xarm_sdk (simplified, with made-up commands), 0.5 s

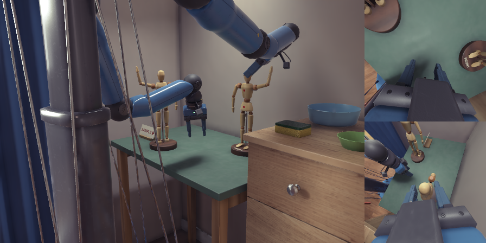R 693 -48 346, -19 67 -72, 96 27 0, 46. L 524 101 102, 22 7 -97, 60 -79 8, 51. Base. Camera -583 -714 474, 76 61 -23, 62 -78 -2
right.set_servo_cartesian([692.6, -47.9, 346.0, 180.0, -43.9, 105.7])
right.set_gripper_position(413)
left.set_servo_cartesian([523.7, 101.0, 102.0, 175.4, -12.7, 38.3])
left.set_gripper_position(461)
base.move(0.0, 0.0, 0.0)

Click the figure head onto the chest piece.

right.set_servo_cartesian([706.4, -50.8, 412.2, 180.4, -43.6, 105.3])
right.set_gripper_position(684)
left.set_servo_cartesian([523.5, 100.7, 102.0, 175.4, -12.7, 38.3])
base.move(-0.2, -0.1, 0.0)
